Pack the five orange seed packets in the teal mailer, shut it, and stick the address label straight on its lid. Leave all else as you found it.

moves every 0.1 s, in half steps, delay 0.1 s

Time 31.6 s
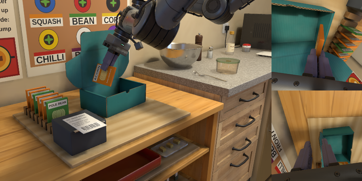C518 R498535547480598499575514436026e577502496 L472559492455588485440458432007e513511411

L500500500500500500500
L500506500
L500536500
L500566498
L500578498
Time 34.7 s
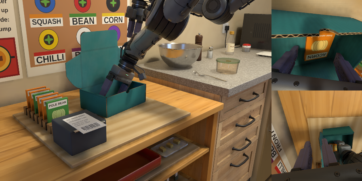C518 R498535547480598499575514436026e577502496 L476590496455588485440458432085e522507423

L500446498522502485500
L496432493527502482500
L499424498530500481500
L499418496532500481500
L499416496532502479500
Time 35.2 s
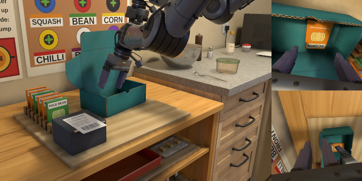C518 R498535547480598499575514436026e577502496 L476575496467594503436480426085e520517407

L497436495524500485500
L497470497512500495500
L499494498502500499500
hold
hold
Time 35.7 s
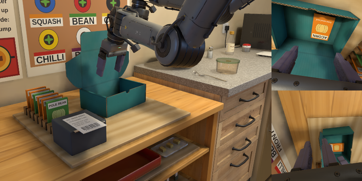C518 R498535547480598499575514436026e577502496 L476562495477595520434500425085e527522403

L498500500
L489500495502502499500
L470498486504504499500
L451498475508506500500
L432500460510506501500
L419502445512508503500
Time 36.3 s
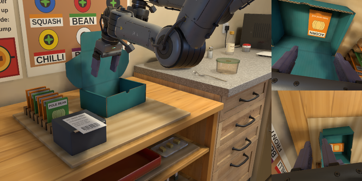C518 R498535547480598499575514436026e577502496 L467562490478594526432504427085e527523401

L408504429511508507500e508510477
L407508413510506511500e512512476
L411512403509504513500e511512474
L418512399507504514500e508512475
L433512407503502513500e509510480
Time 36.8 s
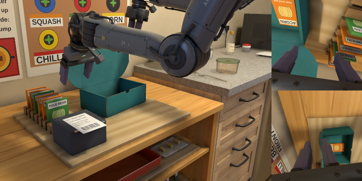C518 R498535547480598499575514436026e577502496 L445564471473590535427505432085e529526396

L450512421499500510500e506508483
L467508444500500508500e503504486
L485504471e502502492
L496502493e500502498
hold
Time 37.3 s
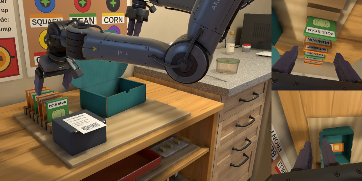C518 R498535547480598499575514436026e577502496 L433566452467587537426500433085e531527392

hold
hold
L497522505500500500497
L491544510
L494550509
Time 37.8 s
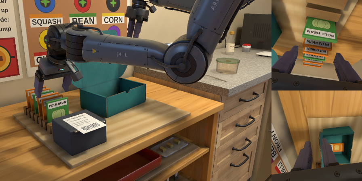C518 R498535547480598499575514436026e577502496 L432570453467587537426500433085e531527392

L497544503
L500528500500500500497
hold
L500500500500500500497
hold
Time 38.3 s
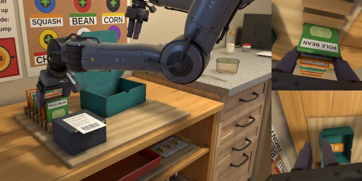C518 R498535547480598499575514436026e577502496 L431577454467587537426500433076e529527390

L500500500500500500497
hold
L500500500500500500497
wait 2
L500492500
L500456500
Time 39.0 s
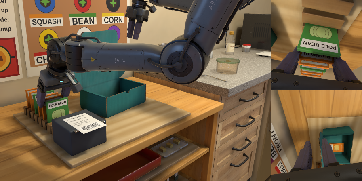C518 R498535547480598499575514436026e577502496 L431577454467587537426500433074e529527390

L500418502
L498402501
L501404502
L517420515500498500500
L535438532
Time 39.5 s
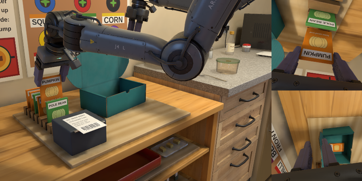C518 R498535547480598499575514436026e577502496 L432555454466586537426500433074e530526396

L554470549500496500500
L567494560500494500500
L575508562500494500500
L573508564500496500500
L572506566500496500500
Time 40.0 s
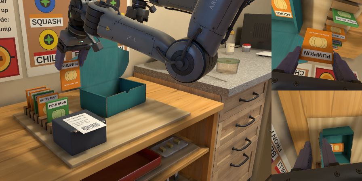C518 R498535547480598499575514436026e577502496 L447549467464586536429500430074e533528392

L572506566500496500500
L575508564500496498500
L575506564500494498500
L572504566500494500500
L567506560500496500500
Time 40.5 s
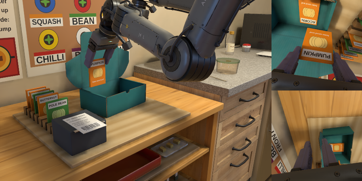C518 R498535547480598499575514436026e577502496 L469552487463587533433500426074e527527391

L541504535
L514500512
hold
L500500500
L500506498499500498500
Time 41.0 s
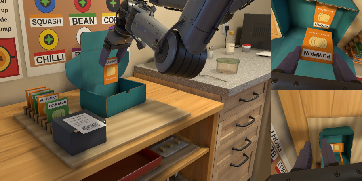C518 R498535547480598499575514436026e577502496 L477552494462587533434500425074e526526392

L500534498485500484500
L503564497472500470500
L507576498470500466500
L508576494471500466500
L508568494483500479500
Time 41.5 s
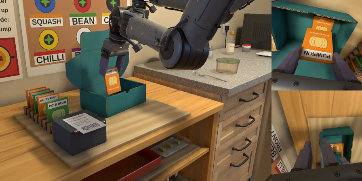C518 R498535547480598499575514436026e577502496 L477564493480596517434500425074e530523404

L504558499
L487546509505500505500
L469530525513500514500
L464530528516500518496
L468534527517500521508
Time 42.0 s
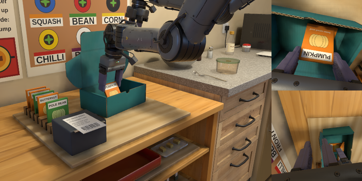C518 R498535547480598499575514436026e577502496 L474579496483597515434500425074e528520409

L473538524516500518500
L476542521515500516500
L480544515510500511500
L485544511505500505511
L492526508
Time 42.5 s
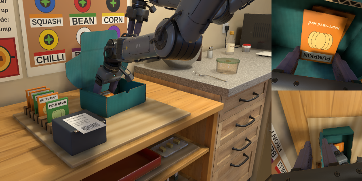C518 R498535547480598499575514436026e577502496 L468591502470592526434500425081e526518411

hold
hold
hold
L511456490497500497500
L524414479495500495500
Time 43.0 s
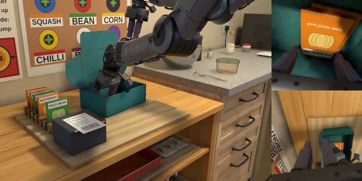C518 R498535547480598499575514436026e577502496 L467593502470592527434500425085e526518411

L527400474494500492500
L522404469494500492500
L498412458495502495500
L474428440
L448448427498504500500
